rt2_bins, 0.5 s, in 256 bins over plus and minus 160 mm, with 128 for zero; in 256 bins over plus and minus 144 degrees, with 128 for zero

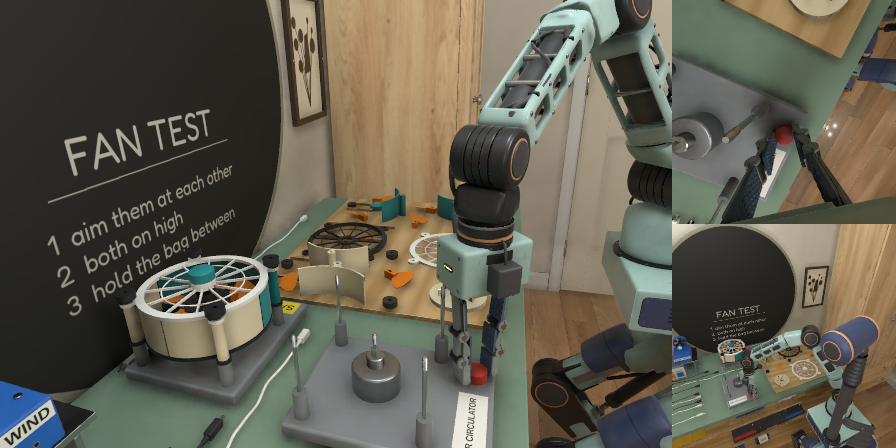R 337 420 48, 0 -1 -100, -78 -63 0, 29. Base. Camera 321 929 442, 35 -87 -36, -94 -35 -6

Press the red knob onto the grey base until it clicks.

0 128 128 129 128 128 128 180 128 128 128
